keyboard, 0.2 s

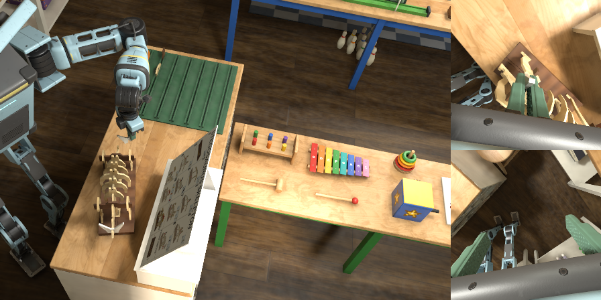R -614 1194 479, 0 100 0, -64 0 -77, 110. L -210 1351 1016, 0 100 2, 59 1 -81, 5. Base. Camera 1567, 8 81 58, 100 -9 0

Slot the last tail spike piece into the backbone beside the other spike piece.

L> a3 r14 s46 e5 x5
